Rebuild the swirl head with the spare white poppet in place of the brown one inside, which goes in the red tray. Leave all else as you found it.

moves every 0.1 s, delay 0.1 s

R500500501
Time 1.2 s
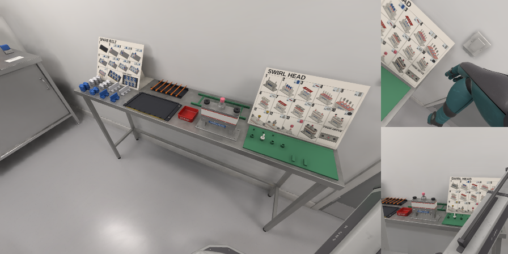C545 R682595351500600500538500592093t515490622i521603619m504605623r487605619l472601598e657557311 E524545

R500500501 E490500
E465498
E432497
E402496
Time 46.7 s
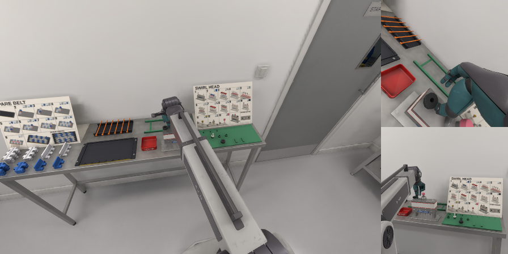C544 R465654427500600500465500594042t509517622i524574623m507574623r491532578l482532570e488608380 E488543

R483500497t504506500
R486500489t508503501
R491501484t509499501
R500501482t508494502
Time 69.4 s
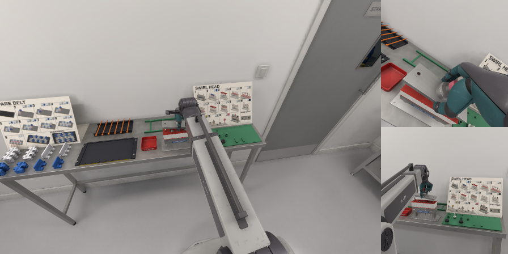C544 R484647420486599498482500598050t515513623i524577623m508578623r492528565l483531557e507602371 E488543

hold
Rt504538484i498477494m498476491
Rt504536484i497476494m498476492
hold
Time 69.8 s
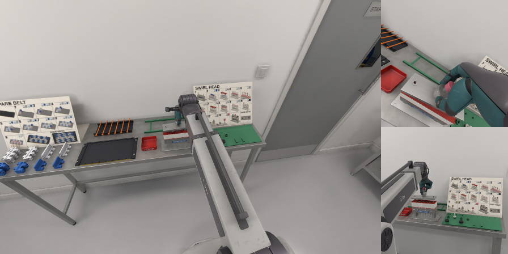C543 R484645420486599498482500598029t515525621i523567622m507569621r492528565l483531557e507601371 E488543

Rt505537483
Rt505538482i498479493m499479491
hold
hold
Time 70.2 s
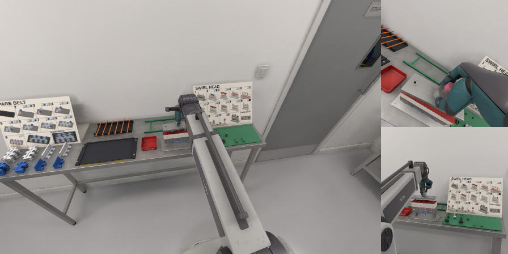C543 R484645420486599498482500598028t516523622i522566623m505567623r492528565l483531557e507601371 E488543

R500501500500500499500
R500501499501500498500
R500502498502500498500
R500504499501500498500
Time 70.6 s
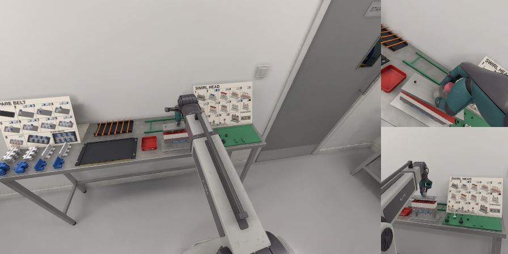C543 R484645420488599499482499598028t516523621i522566623m505567623r492528565l483531557e506601370 E488543

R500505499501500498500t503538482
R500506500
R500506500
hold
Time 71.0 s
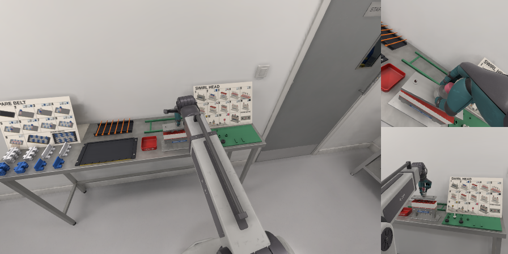C543 R484645420490599501482497598028t516523621i522566623m505567622r492528565l483531557e506602369 E488543

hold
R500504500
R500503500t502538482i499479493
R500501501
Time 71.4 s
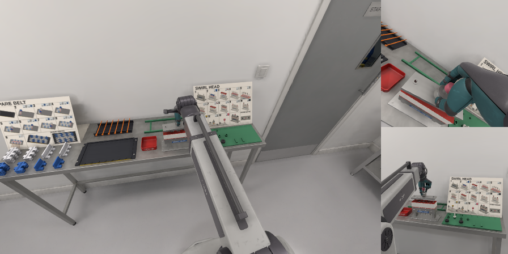C543 R484645420490599501482497598028t516523621i522566623m505567622r492528565l483531557e505602369 E488543

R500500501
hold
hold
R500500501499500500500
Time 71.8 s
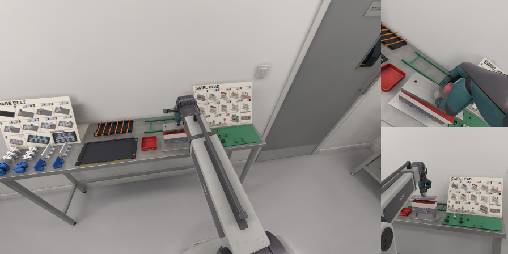C543 R484645419490600501482497598028t514523621i523565622m505567622r492528565l483531557e505601369 E488543

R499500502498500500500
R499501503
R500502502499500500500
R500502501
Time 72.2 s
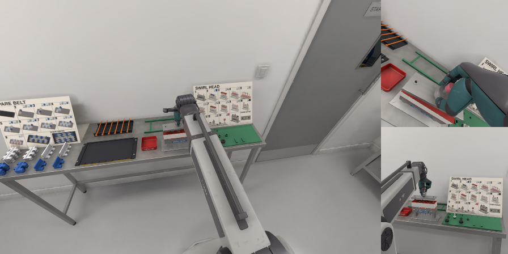C543 R483645420490600499482499598028t514523621i523564622m505567622r492528565l483531557e505601371 E488543

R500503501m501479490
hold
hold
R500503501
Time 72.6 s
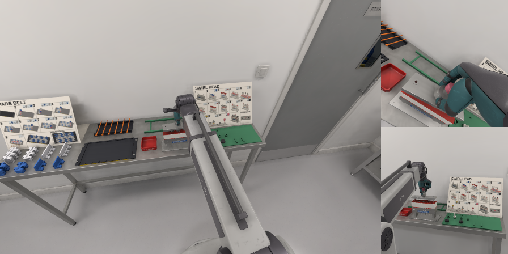C543 R483645420490600499482499598028t513523621i524564622m507568622r492528565l483531557e505601371 E488543

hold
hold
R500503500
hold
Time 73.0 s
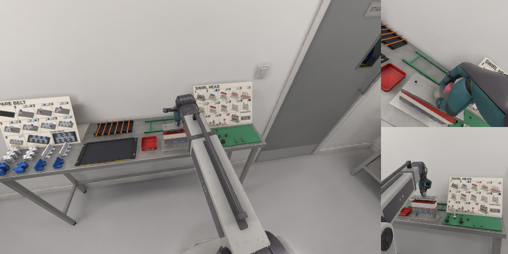C543 R483645420490600499482499598028t513523621i524564622m507568622r492528565l483531557e505601371 E488543

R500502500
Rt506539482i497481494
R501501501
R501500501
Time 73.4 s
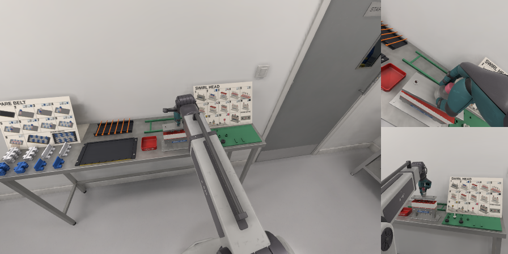C543 R483645420490600499482499598028t513523621i524564622m508568622r492528565l483531557e505601370 E488543

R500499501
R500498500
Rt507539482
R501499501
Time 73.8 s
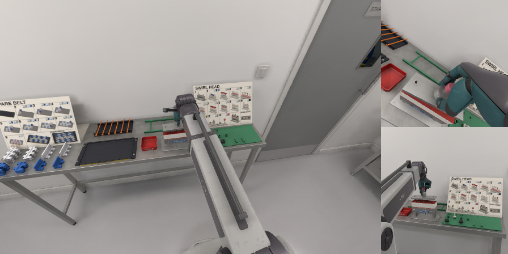C543 R483645419490600499482499598028t513523621i524564623m508568622r492528565l483531557e505601370 E488543

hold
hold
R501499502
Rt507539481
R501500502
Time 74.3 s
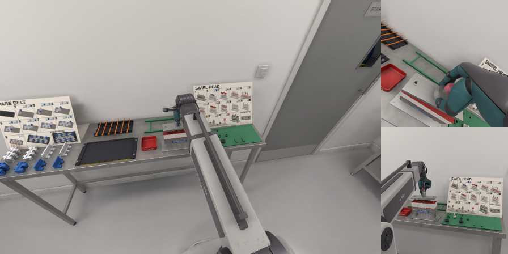C543 R483644420490600499482499598028t514523621i524564623m508568622r492528565l483531557e505600371 E488543

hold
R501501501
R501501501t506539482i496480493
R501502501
